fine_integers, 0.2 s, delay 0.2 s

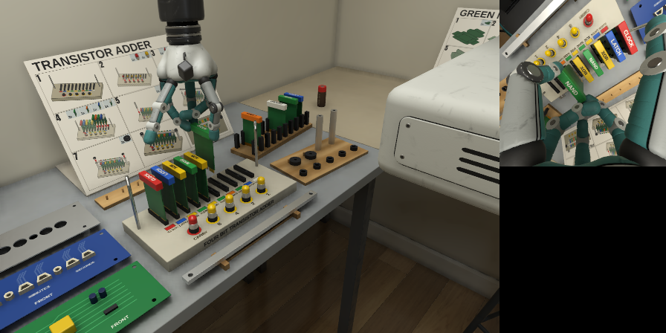R 575 134 161, -8 7 -99, 100 2 -8, 37, tips 0 -60 148, 111 -36 129, 6 8 142, -6 8 142, 16 5 117. Base. Camera 29 490 441, 64 -58 -50, -69 -72 -4
57486,13353,16095,-21306,-21585,35,3706,0,-5996,14778,11133,-3612,12945,587,782,14246,-617,767,14226,1566,528,11677,0,0,0

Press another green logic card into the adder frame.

57538,13299,15339,-21279,-21588,-35,2251,0,-3493,14431,11093,-3563,12956,-461,-648,12909,447,-660,12917,1591,536,11621,-6,4,1
